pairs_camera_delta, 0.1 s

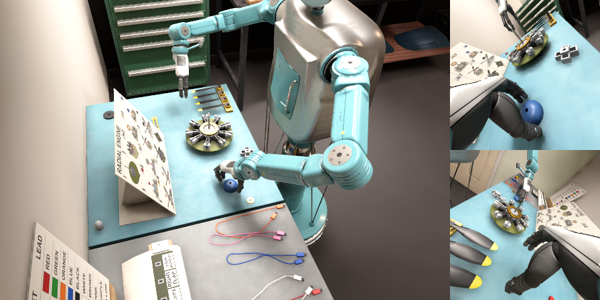R -166 -260 1423, -1 69 72, 2 72 -69, 81, tips 15 -1 125, 21 95 125, 4 95 125. L 19 116 1194, -3 68 73, 72 52 -46, 65, tips 15 -7 125, 21 -87 126, 4 -87 125. Base. Camera 962, 2 -69 -72

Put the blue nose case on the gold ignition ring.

R: position x=+0 y=+0 z=+0 grip=+1 thumb thumb_x=+0 thumb_y=+0 thumb_z=+0 index index_x=+0 index_y=+0 index_z=+0 middle middle_x=+0 middle_y=+0 middle_z=+0 | L: position x=+0 y=+4 z=+4 rotation rx=+0.0 ry=-0.1 rz=+0.0 grip=+1 thumb thumb_x=+0 thumb_y=+1 thumb_z=+0 index index_x=+0 index_y=+0 index_z=+0 middle middle_x=+0 middle_y=+0 middle_z=+0 | base forward=+0 left=+0 turn_left=+0.0
